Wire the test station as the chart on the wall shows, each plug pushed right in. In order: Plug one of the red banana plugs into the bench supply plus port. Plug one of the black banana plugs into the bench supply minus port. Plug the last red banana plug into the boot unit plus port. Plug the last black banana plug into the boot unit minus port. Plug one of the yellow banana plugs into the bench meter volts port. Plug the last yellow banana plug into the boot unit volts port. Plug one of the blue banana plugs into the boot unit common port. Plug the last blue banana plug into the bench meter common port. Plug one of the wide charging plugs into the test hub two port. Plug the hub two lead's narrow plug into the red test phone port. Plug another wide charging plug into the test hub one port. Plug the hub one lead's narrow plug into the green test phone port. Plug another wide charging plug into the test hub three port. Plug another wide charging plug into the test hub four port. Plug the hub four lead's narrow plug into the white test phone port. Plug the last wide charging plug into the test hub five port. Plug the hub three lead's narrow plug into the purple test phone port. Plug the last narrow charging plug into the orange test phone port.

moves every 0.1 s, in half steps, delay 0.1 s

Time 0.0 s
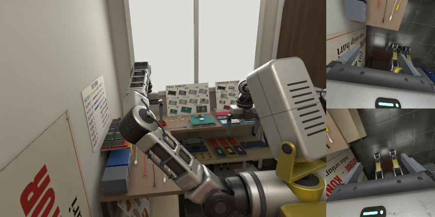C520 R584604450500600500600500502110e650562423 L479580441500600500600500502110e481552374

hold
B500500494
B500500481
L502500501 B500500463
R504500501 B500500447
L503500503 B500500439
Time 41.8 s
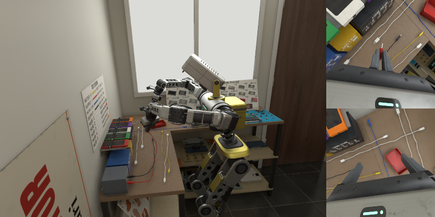C520 R470632630457590503507500600110e550595671 L466643549471588538579500561009e513584466

L507466419500460500500
L506480419499462498500
L504492420499462498500
L500506421500462500500e532486461
L497520420498462501500
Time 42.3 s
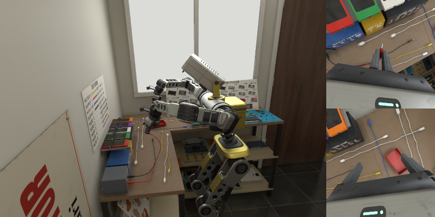C520 R470632630457590503507500600110e550595671 L468637528459588526552499585009e523576452

L495542418498462499500
L490558417499462498500
L489572420500462500500
L488578422500464500500
L486580425500464500500e501534483
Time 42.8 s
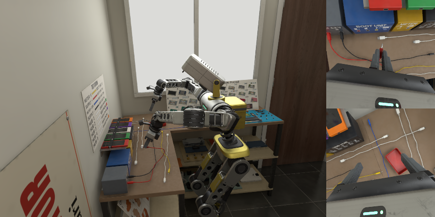C520 R470632630457590503507500600110e550595671 L466651506453588510519500598009e529580443

L481578427500466500500e497530490
L467568439498472501500e487536500
L454558451498478501500e481534508
L449540469500488500500e481522514
L452524485501496502500
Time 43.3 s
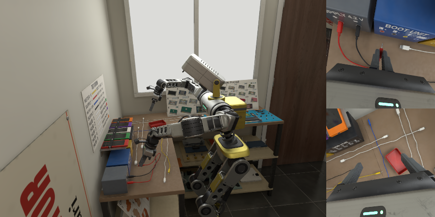C520 R470632630457590503507500600110e550595671 L458670489453588497493500600009e527589442

L470510496
L490502501500500500500
hold
hold
hold
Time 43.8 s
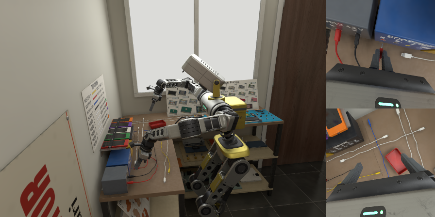C520 R470632630457590503507500600110e550595671 L452671488453588497493500600009e524591444

hold
hold
hold
hold
hold
L493500498
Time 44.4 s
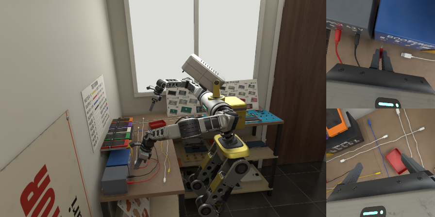C520 R470632630457590503507500600110e550595671 L452671488453588497493500600009e524591444

L487500498
L485502500
L485502500
L483500499
L476498497
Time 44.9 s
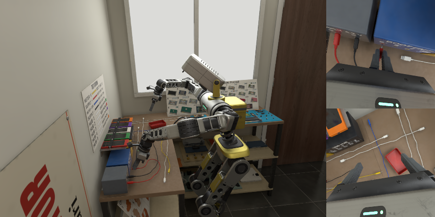C520 R470632630457590503507500600110e550595671 L450672488453588497493500600009e523592445

L466500497
L462502497499500504500
L472502498
L482500497
L489500499
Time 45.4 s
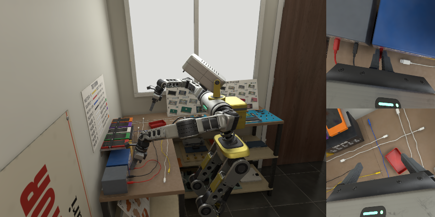C520 R470632630457590503507500600110e550595671 L446671488454589496493500600009e521593447

L498500499
L499500498
hold
L498500501
hold
L498500501500500500512
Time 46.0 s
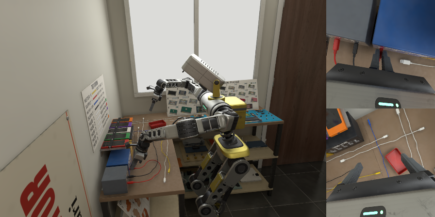C520 R470632630457590503507500600110e550595671 L446671488453588496493500600009e522593446

hold
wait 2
L502498499
L515482500
L527466507500502500500e517472487
L531462528501512502500e514470492
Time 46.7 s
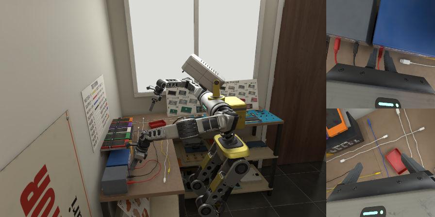C520 R469632630457590503507500600110e550595671 L447670488453588497493500600021e522592446

L530470554500522500500
L523482572500532500500
L518490582500536500500
L518496584499536498500e481494528
L516496585500536500500e480494531
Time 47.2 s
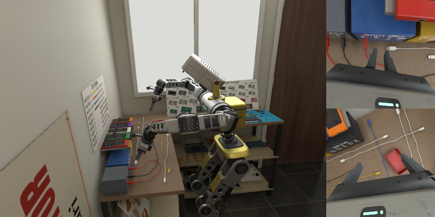C520 R470632630457590503507500600110e550596671 L454663502452588507515500599021e523588447

L516496583500538500500e481500528
L518498582500538500500e480504531
L516496583500536500500e479504535
L516496583502536499500e480502537
L518498582502538499500
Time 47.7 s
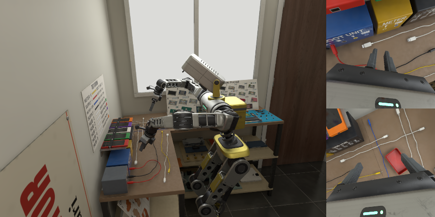C520 R470632630457590503507500600110e550595671 L459662525458588522547501588021e517587456

L518498582500538500500
L518498582500536500500
L518498584500536500500
L518498582500536500500e482514547
L518498582500538500500e484514551
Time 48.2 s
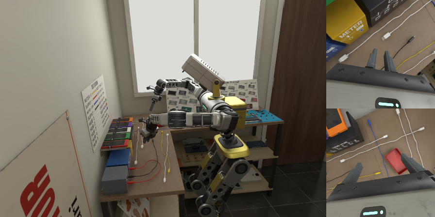C520 R470632630457590503507500600110e550595671 L463662547468588535574500567021e512590467

L518498582502538499500e484518553
L518498582502536499500
L519498580500536500500
L519500580501536502500
L516518575501534502500
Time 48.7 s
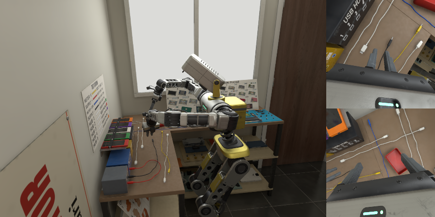C520 R470632630457590503507500600110e550595671 L468661569482588544592500538021e507596481

L515538564500530500500
L510550541500518500500
L503548518e500526523
L501530502501502502500
hold
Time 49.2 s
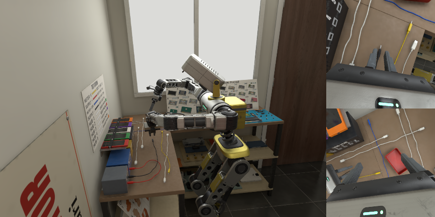C520 R470632630457590503507500600110e550595671 L471670583492588547598500518021e507606494

L499502498
hold
hold
hold
L500516500
L500534500
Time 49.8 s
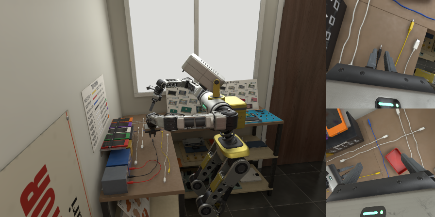C520 R470632630457590503507500600110e550595671 L471672583491588547598500517021e507606494

L500540500
L500532500
L500518500
hold
hold
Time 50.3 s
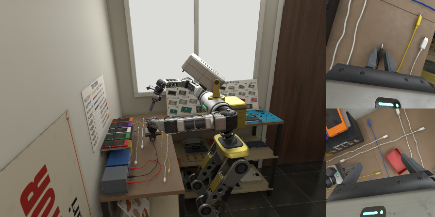C520 R470632630457590503507500600110e550595671 L471680583491588547598500517021e507611495

L500500500499500498479
hold
hold
hold
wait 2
L500478500
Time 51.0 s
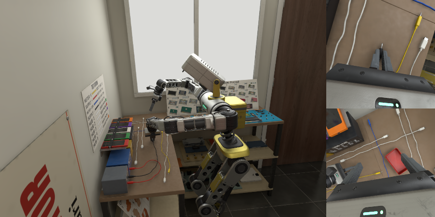C520 R470632630457590503507500600110e550595671 L471679583492588547598500517009e507611495

L501454496500498500500
L499428484501490502500e496446472
L499416467500484500500e499432461
L498414451500476500500e505430444
L498422438499468498500e511430438
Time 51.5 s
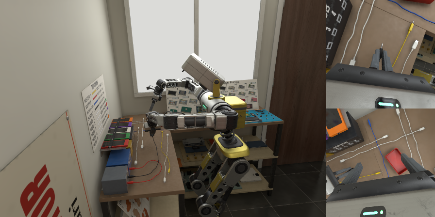C520 R470632630457590503507500600110e550595671 L471666579488588546597500524009e506601490

L496426430502464499500e517430437
L496434428500464500500e522438439
L496440430499464498500e524444447
L496446430499464498500e527450450
L494456429500464500500e528456454
